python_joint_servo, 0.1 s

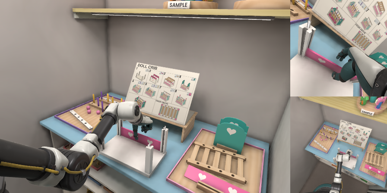R joints 36 7 66 -5 -60 18, 645 -324 75, 8 -1 -100, 94 -32 8, 51, tips 15 14 124, 24 79 125, 6 79 125, -10 40 66, -22 40 59. Torso joints 351. Base. Camera -82 -495 601, 90 19 -40, 22 -97 3
arm.servo_j([0.625, 0.125, 1.147, -0.092, -1.040, 0.323])
arm.gripper.move(0.051)
arm.move_thumb(0.015, 0.014, 0.124)
arm.move_index(0.024, 0.079, 0.125)
arm.move_middle(0.006, 0.079, 0.125)
arm.move_ring(-0.010, 0.040, 0.066)
arm.move_little(-0.022, 0.040, 0.059)
torso.move(0.351)
base.move(0.000, 0.000, 0.000)

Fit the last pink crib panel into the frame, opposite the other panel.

arm.servo_j([0.639, 0.163, 1.267, -0.052, -1.169, 0.304])
arm.gripper.move(0.050)
arm.move_index(0.024, 0.080, 0.125)
arm.move_little(-0.021, 0.040, 0.059)
